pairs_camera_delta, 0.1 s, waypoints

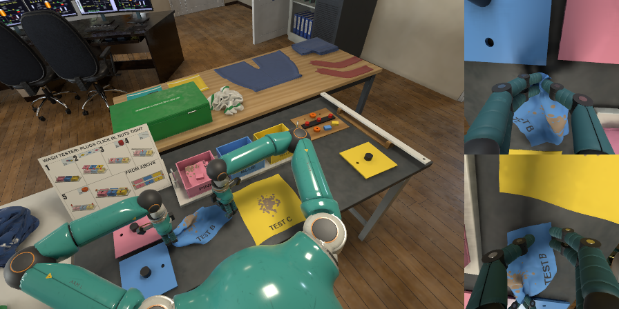R -26 214 915, 9 70 71, 66 49 -57, 23, tips 0 -20 145, 12 20 146, -12 20 146. L -227 305 873, 9 70 71, -43 -62 66, 0, tips 0 9 144, 12 -7 145, -12 -9 145. Base. Camera 850, -9 -70 -71

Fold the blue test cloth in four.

R: position x=-4 y=+7 z=+5 rotation rx=-0.1 ry=-0.8 rz=-0.7 grip=+3 thumb thumb_x=+0 thumb_y=-3 thumb_z=+1 index index_x=+0 index_y=+1 index_z=+1 middle middle_x=+0 middle_y=+1 middle_z=+1 | L: position x=+0 y=+0 z=-1 rotation rx=+0.2 ry=-0.2 rz=-0.2 grip=+1 thumb thumb_x=+0 thumb_y=-5 thumb_z=-2 index index_x=+0 index_y=+5 index_z=-2 middle middle_x=+0 middle_y=+4 middle_z=-1 | base forward=+0 left=+0 turn_left=+0.0
